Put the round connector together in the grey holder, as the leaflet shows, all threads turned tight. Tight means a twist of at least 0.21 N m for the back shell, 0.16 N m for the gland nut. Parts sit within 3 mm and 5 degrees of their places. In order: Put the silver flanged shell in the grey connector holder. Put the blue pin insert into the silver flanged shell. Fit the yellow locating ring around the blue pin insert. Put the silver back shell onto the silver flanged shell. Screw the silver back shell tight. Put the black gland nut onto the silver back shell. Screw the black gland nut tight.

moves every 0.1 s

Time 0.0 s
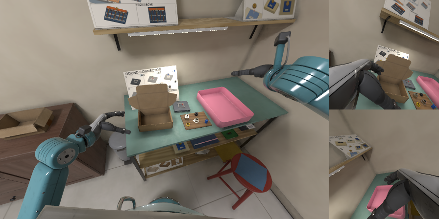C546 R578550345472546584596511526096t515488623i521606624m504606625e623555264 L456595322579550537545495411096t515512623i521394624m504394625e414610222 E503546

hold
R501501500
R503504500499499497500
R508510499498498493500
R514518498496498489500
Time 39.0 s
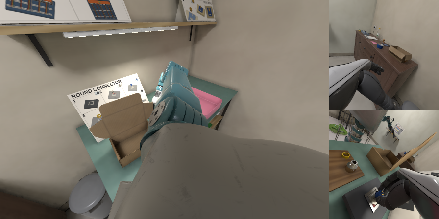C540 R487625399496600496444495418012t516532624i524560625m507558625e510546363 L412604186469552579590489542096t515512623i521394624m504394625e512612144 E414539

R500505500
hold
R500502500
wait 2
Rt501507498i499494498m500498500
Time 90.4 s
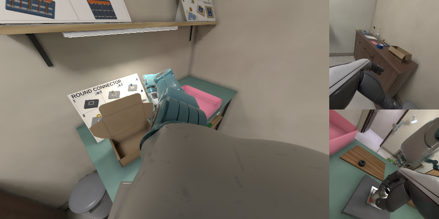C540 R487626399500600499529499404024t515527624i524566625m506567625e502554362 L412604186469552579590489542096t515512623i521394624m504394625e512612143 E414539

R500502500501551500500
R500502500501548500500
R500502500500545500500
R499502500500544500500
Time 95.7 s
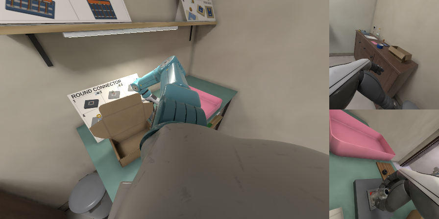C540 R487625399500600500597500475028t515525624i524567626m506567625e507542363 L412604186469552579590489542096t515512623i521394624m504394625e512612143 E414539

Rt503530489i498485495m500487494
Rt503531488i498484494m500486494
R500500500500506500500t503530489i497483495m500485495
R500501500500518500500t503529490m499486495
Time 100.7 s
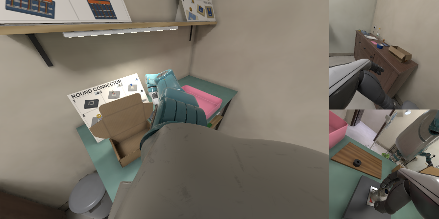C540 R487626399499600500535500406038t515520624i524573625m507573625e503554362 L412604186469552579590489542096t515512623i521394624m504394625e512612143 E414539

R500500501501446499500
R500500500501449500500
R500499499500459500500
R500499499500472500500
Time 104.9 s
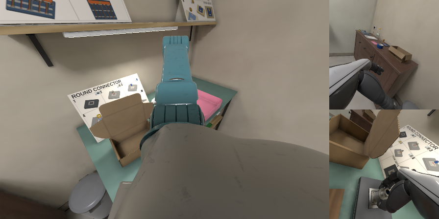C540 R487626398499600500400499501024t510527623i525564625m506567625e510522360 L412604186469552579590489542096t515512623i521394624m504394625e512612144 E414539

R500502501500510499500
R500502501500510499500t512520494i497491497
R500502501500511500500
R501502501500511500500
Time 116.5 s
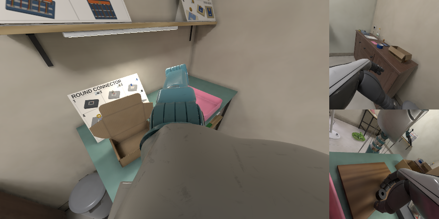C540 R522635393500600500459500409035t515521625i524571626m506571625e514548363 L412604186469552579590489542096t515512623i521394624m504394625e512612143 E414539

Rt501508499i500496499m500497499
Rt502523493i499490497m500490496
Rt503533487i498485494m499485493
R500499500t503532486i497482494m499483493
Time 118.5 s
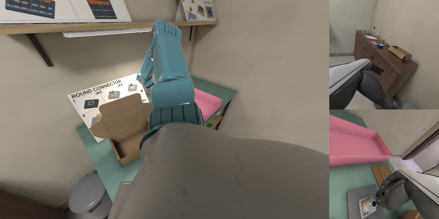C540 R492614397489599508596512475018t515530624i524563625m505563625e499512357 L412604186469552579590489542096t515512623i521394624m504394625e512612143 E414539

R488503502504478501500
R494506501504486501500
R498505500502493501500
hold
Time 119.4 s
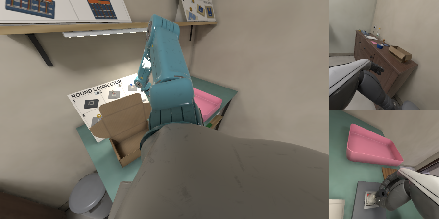C540 R488616398486599509599514499018t515530624i524563625m505563625e498510356 L412604186469552579590489542096t515512623i521394624m504394625e512612143 E414539

R500504501
R500504501
R500503500
R500502500
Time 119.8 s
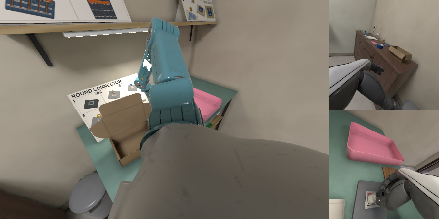C540 R488617398486599508599514499018t515530624i524563625m505563625e498512357 L412604186469552579590489542096t515512623i521394624m504394625e512612143 E414539

R499502501
R498501502
R497501502499500498500
R497501502497500496500t501518494m500491496
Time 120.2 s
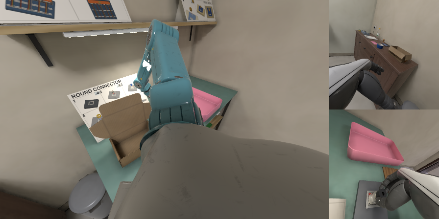C540 R487618399488599507599512499018t515530624i524563625m505563625e497513357 L412604186469552579590489542096t515512623i521394624m504394625e512612143 E414539

R498502501495500494500
R498502501495500493500
R499502501495500493500
R499501500496500494500
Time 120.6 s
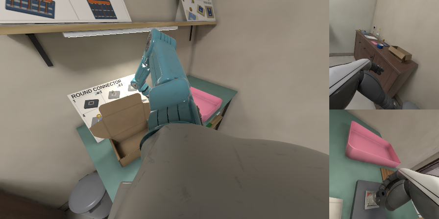C540 R487618399498600499600502498018t515530624i524563625m505563625e496519359 L412604186469552579590489542096t515512623i521394624m504394625e512612143 E414539

R500501500
R500502500t501519494i499490497m500490496
hold
hold
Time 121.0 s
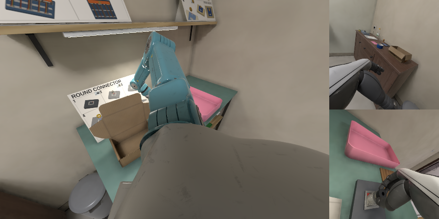C540 R487619399500600498600500498018t515530624i524563625m505563625e495521360 L412604186469552579590489542096t515512623i521394624m504394625e512612143 E414539

hold
R500501500500511500500
R500502500500525500500
R500503501500538500500
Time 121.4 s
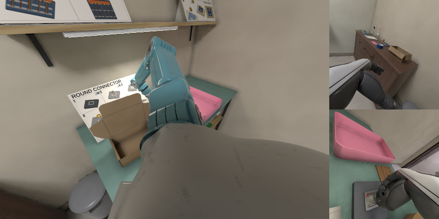C540 R487619399499600498596500474018t514530624i524562625m506563625e496525361 L412604186469552579590489542096t515512623i521394624m504394625e512612143 E414539

R500503501500546500500
R501503500500550500500t503518495
R501503500500552501500
R501503500500552501500
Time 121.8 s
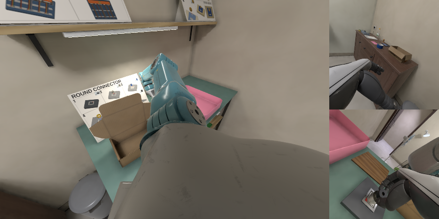C540 R487619399498600499553500415018t514530624i524562625m506563625e499539363 L412604186469552579590489542096t515512623i521394624m504394625e512612144 E414539

R501503500500550501500
R501502501500538500500
R501502501500526500500
R500503500500520500500e516507500
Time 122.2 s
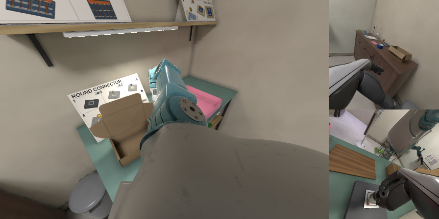C540 R488619399498600500504500400018t514530624i524562625m506563625e502544363 L412604186469552579590489542096t515512623i521394624m504394625e512612144 E414539

R500503499500518500500t504517494i498492497m500491496e525513499
R500503500500518500500e530519497
R500503500500521500500t504517495
R501503500500528500500t503519494i498490497m500490496
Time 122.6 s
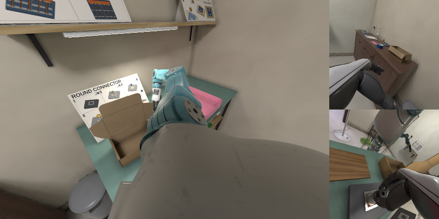C540 R487619399498600500474500403018t515530624i524563624m506563624e513551362 L412604186469552579590489542096t515512623i521394624m504394625e512612144 E414539

R501503500501533500500t503522493i498489497m500489496
R501503500501538500500e546520486
R501503500500544500500e549528479
R501503500500550500500t503521493e551530472
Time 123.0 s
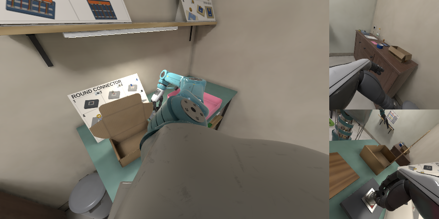C540 R487619399499600501424500435018t515530624i524563625m506563624e532559356 L412604186469552579590489542096t515512623i521394624m504394625e512611143 E414539

R501503500500552500500e547530468
R501503500501548501500t502520494i498490497m500490496
R500502500501539501500e530515474
R500502500500526501500t502519494e517512482
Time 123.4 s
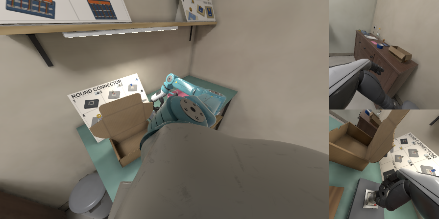C540 R488619399500600503400500493018t515530624i524563625m506563625e549568344 L412604186469552579590489542096t515512623i521394624m504394625e512612144 E414539

R500503500500512501500
Rt503518494i498491497m500491496
hold
hold
R500502500500500499500t501510497i499495498m500495498
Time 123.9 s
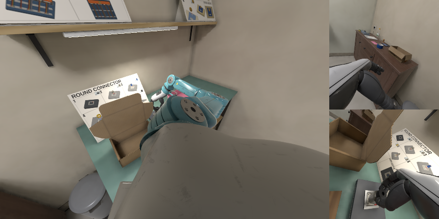C540 R488619399499600503400499500018t515530624i523563625m507564624e551569342 L412604186469552579590489542096t515512623i521394624m504394625e512612144 E414539

R500501500t500501500i500499500m500499500
Rt500499500i500501500m500501500
R501500500t500499500i500501500m500501500
Rt500498500i500502500m500502500
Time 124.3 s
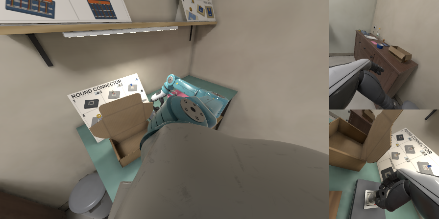C540 R488619398500600502400500500023t515528624i524565625m507566625e551569342 L412604186469552579590489542096t515512623i521394624m504394625e512612143 E414539

R500500501499498500500t500498500i500502500m500502500
R499500501498488500500t500496500i500504500m500504500
R499500501498475500500t500497500
R499500501499461499500m500502500
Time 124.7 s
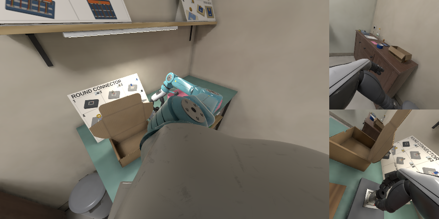C540 R488619399500600500403500474030t514525624i524569625m507570625e546568346 L412604186469552579590489542096t515512623i521394624m504394625e512612143 E414539

R499500500500451499500
R498500500500446500500i500501500
R498500500500447500500t501499500
R499499500500454500500
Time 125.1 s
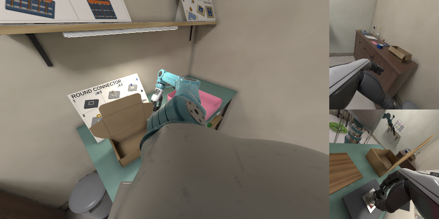C540 R487620399499600500449500414031t515524624i524570625m507570625e526560358 L412604186469552579590489542096t515512623i521394624m504394625e512612143 E414539

R500499500500461499500
R500499501501464499500
R500499501501465500500e472492505
R500499501500465499500m500501500
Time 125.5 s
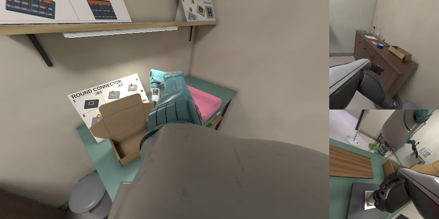C540 R487620399499600500501500400031t515524624i524570625m507570625e511555362 L412605186469552579590489542096t515512623i521394624m504394625e512612143 E414539

R500500500500465499500
R500500500500460500500
R500500500500453500500e498482503
R498500500501449500500e491455504
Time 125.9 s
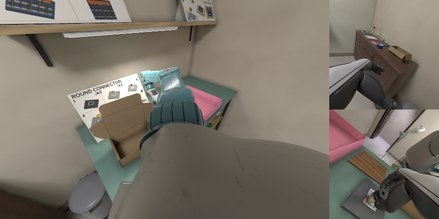C540 R487619399499600501561501421032t515524624i524570625m507571625e507551362 L412604186469552579590489542096t515512623i521394624m504394625e512611143 E414539

R498501499500448499500
R500500498499449499500e483447496
R501500499499448500500
R502499499500453500500
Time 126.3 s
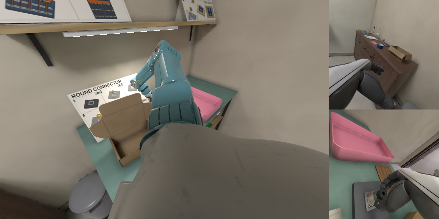C540 R487619399500600500599500487032t515524624i524570625m507571625e501528362 L412604186469552579590489542096t515512623i521394624m504394625e512612143 E414539

R500499499500463500500
R500500499500477500500
R500501500499490500500
hold
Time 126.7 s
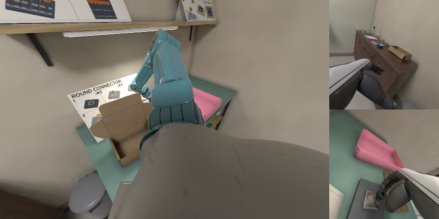C540 R488619399500600500599500516032t515524624i524570625m507571625e500520360 L412604186469552579590489542096t515512623i521394624m504394625e512612143 E414539

R499500500
hold
Rt500504500i500496500m500496500
hold
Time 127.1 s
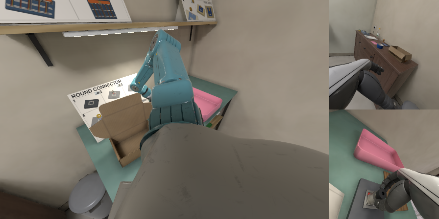C540 R487619398500600500599500516028t515525624i524568625m507569625e500520360 L412604186469552579590489542096t515512623i521394624m504394625e512612143 E414539

Rt500504500i500496500m500496500
Rt500503500i500496500m500496500
Rt500503500i500496500m500496500
Rt500501500i500496500m499500500
R500500500t501513496i499495498m499495497
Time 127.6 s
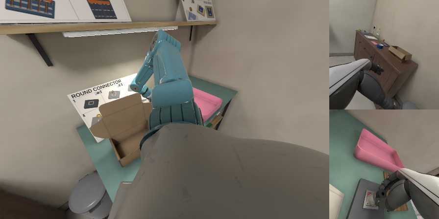C540 R487619398500600500599500516022t516528624i524564626m506566625e500520360 L412604186469552579590489542096t515512623i521394624m504394625e512612143 E414539

Rt502526491i498489496m499489495
R500501500501508500500t502527490i498488496m500488495
R500501500501520500500t502520493i498490497m500491497
R500502501500534501500t502520493i498489497m500490497
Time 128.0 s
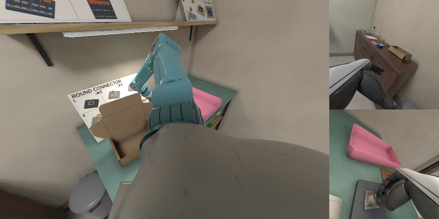C540 R487619399500600501600500495018t515531624i524564625m507565624e500523361 L412604186469552579590489542096t515512623i521394624m504394625e512612143 E414539

R500503501500547501500
R499503501500552500500m499489496
R499502501500551501500t504522492i498488496m499488496e518559504
R501502501500552501500t504522492
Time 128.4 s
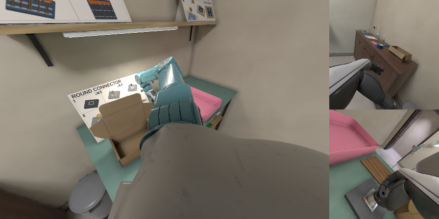C540 R487619399500600501569501428018t514531623i524564625m506565625e505543363 L412604186469552579590489542096t515512623i521394624m504394625e512612143 E414539

R501503499500554500500
R500503499500549500500t504521492i498489496e502523498
R500503500500539500500
R500503501500531500500t503520493m500490496
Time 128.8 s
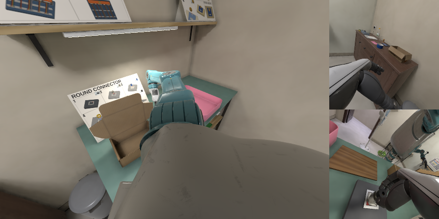C540 R487620399500600500510500401018t515531624i524563625m506564625e507554362 L412604186469552579590489542096t515512623i521394624m504394625e512612143 E414539

R500503500500527500500
R500503500500527500500e519503497
R500503500501530500500
R500503500501532500500
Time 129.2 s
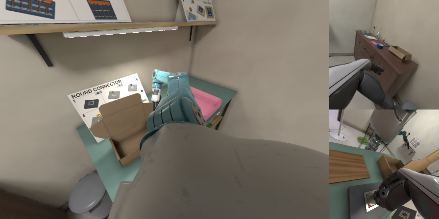C540 R487620399500600500468500405018t516530624i524563625m506563624e515555361 L412604186469552579590489542096t515512623i521394624m504394625e512612143 E414539

R500503501500533500500
R500503500500541500500
R500503500501550500500t502522493i498490497m500491497
R501502501501555500500
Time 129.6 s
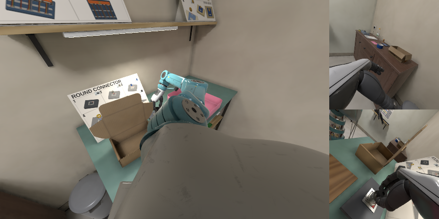C540 R487620399501600500417501444018t515530624i524563625m506563624e533561355 L412604186469552579590489542096t515512623i521394624m504394625e512612144 E414539

R501502501500555500500e548525466
R500502500500547501500
R500502500501535501500e525517475
R500502501501520501500
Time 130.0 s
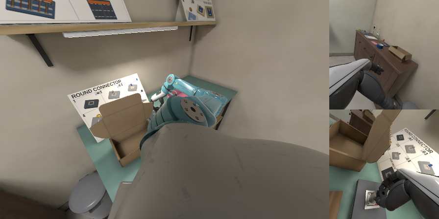C540 R488620399500600500400500502018t515531624i524563625m506564625e550569343 L412604186469552579590489542096t515512623i521394624m504394625e512611144 E414539

Rt503520493
hold
Rt503519493i498490497m499491496
Rt502516495i499492498m500493497
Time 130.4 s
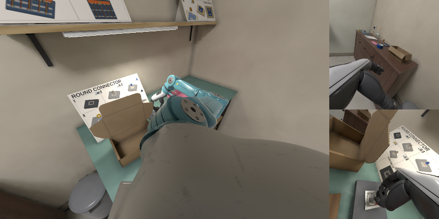C540 R488620399499600500400499505018t515530624i524563625m506564625e551570341 L412604186469552579590489542096t515512623i521394624m504394625e512612144 E414539

Rt500506498i500497499m500497499
R500501500500500499500t500499500i500501500m501500500
R500500500t500499500m500501500
Rt500498500i499502500m500502500
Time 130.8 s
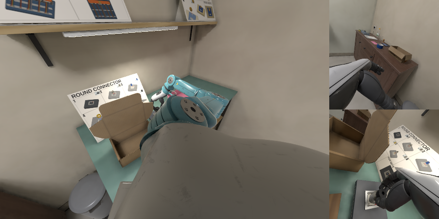C540 R488619398500600500400500506022t515529624i524565625m507566625e551569341 L412604186469552579590489542096t515512623i521394624m504394625e512612143 E414539

R499499500t500498500i500502500m500502500
R499499500501499500500t500496500i500504500m500504500
R499499501501489500500
R500500501500477500500t500497500i500502500
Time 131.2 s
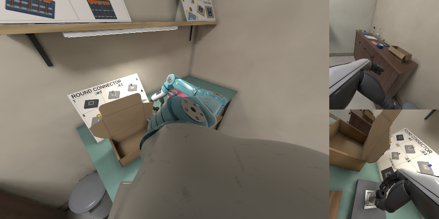C540 R488619399500600500400500494029t515525624i524569625m507570625e550569343 L412604186469552579590489542096t515512623i521394624m504394625e512612143 E414539

R499501501500464500500
R499501500500454500500
R499500500500449500500i500501500
R499500500500448499500
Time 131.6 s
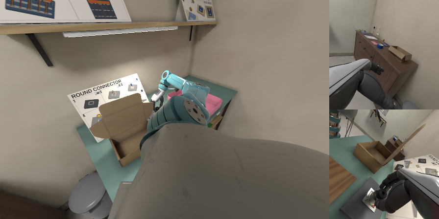C540 R488620399499600500426500432031t515524624i524570625m507570625e535564354 L412604186469552579590489542096t515512623i521394624m504394625e512612143 E414539

R499499500500452499500
R499499500500457499500
R500499501500461499500
R500499501500463500500
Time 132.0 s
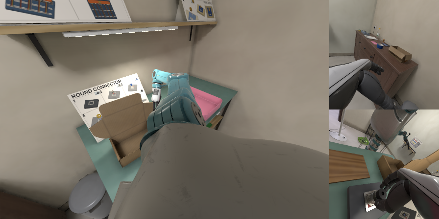C540 R487619399500600500481500402031t515524624i524570625m507570625e515556361 L412604186469552579590489542096t515512623i521394624m504394625e512612143 E414539

R500499501501465500500
R501500500501463499500
R501500500500456499500
R499500501500452499500
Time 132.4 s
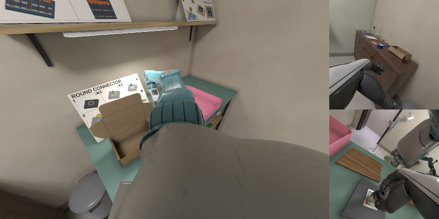C540 R487619399500600500541500409031t515524624i524570625m507570625e507553362 L412604186469552579590489542096t515512623i521394624m504394625e512612143 E414539

R498500500501451500500e494467503
R499501499500452500500e490447503
R502500498500452499500
R501501498499452499500
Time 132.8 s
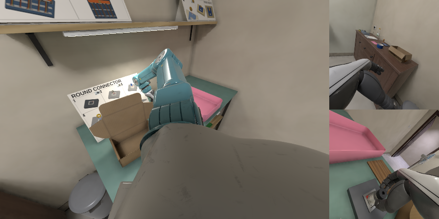C540 R487619399500600501592500460031t515524624i524570625m507570625e503535363 L412604186469552579590489543096t515512623i521394624m504394625e512612143 E414539

R500499500499460500500
R501500500499471500500
R500500500500484500500
hold
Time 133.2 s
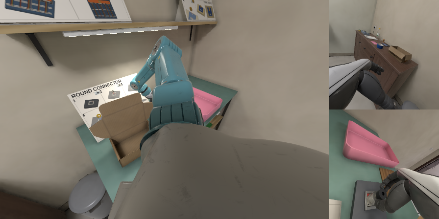C540 R487619399500600500600500496031t515524624i524570625m507570625e501525361 L412604186469552579590489542096t515512623i521394624m504394625e512612143 E414539

hold
Rt500499500
Rt500504500i500496500m500496500
hold
Ri500496500m500496500
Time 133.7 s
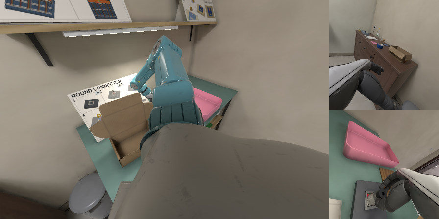C540 R487619399500600500600500496024t515527624i524567625m507567625e501525361 L412604186469552579590489542096t515512623i521394624m504394625e512612143 E414539

Rt500503500i500496500m500496500
Ri500496500m500501500
Rt500500501i500496500m500501500
R500500500t501510498i499496499m500495498
Rt502519494i498492497m499490497
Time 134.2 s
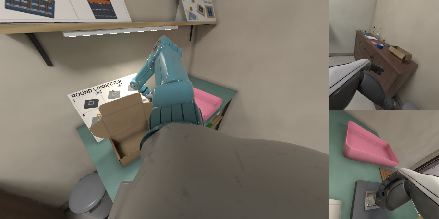C540 R487619399500600500600500495020t516529624i524564625m507565625e501525361 L412604186469552579590489542096t515512623i521394624m504394625e512612143 E414539

R500501500500507500500t501514496i499494498m499493498
R500501500500519500500t501515495i499493498m500493498
R500502500500532500500t501516494i499492497m500492497
R499503500500543501500t502517494i498491497m500491497
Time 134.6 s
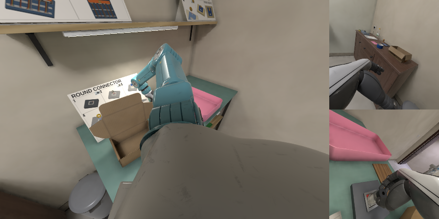C540 R487619399500600500592500461018t515531623i524564625m506565625e502531362 L412604186469552579590489542096t515512623i521394624m504394625e512612143 E414539

R499502501500548501500t502519493i498490497m499490496e515551503
R501502501500550501500t503522492i498489496m499489495e516556500
R501503500500550500500t503525490i498487495m500487494
R502503500500551499500m500487495
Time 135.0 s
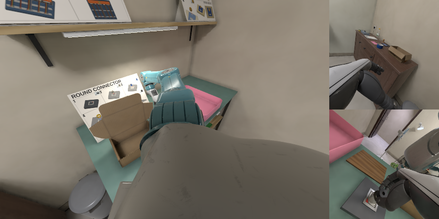C540 R487620399500600500542500409018t515531623i524563624m506564624e507552362 L412604186469552579590489542096t515512623i521394624m504394625e512612143 E414539

R499502499500545500500i498488496
R500502500500535500500
R500502500500528500500e512502499
R499502500500526500500t503524491m500488495
